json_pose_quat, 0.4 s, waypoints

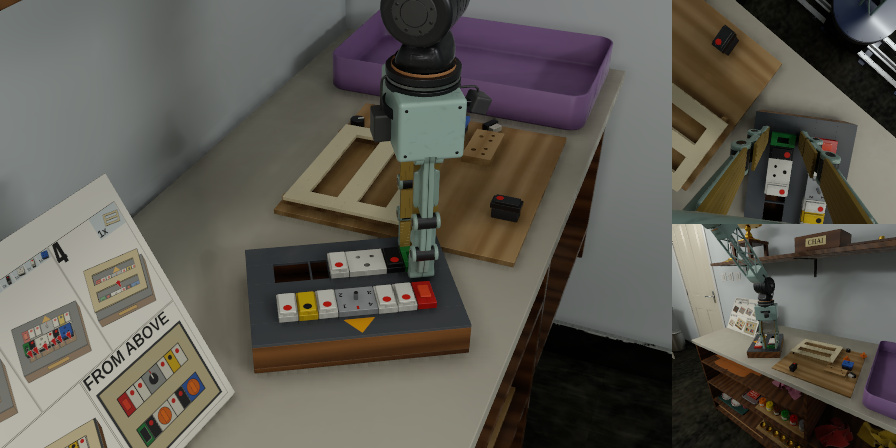R 919 16 73, 0 0 -100, -52 85 0, 59. Base. Camera 614 936 758, 35 -75 -56, -91 -41 -1
{"arm": {"position": [0.919, 0.016, 0.073], "rotation": [0.002, 0.272, -0.962, 0.002], "gripper": 0.059}, "base": [0.000, 0.000, 0.000]}

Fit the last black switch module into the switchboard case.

{"arm": {"position": [0.908, -0.020, 0.110], "rotation": [0.000, 0.347, -0.938, -0.002]}, "base": [0.000, 0.001, 0.000]}
